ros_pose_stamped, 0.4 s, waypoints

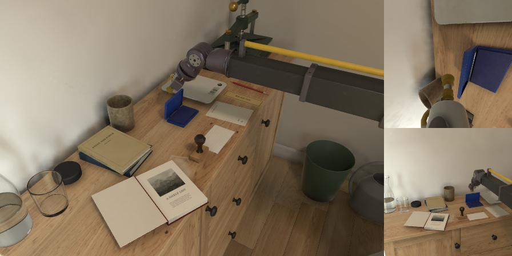R 730 -682 895, 43 -43 -80, -73 35 -58, 40. Camera 917 245 1465, -22 -76 -61, -96 27 0
pose: {position: {x: 0.7296, y: -0.6816, z: 0.8951}, orientation: {x: -0.478, y: 0.819, z: -0.308, w: 0.081}}
gripper: {position: 0.0400}

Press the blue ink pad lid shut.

pose: {position: {x: 0.7302, y: -0.6824, z: 0.8699}, orientation: {x: -0.498, y: 0.853, z: -0.152, w: 0.040}}
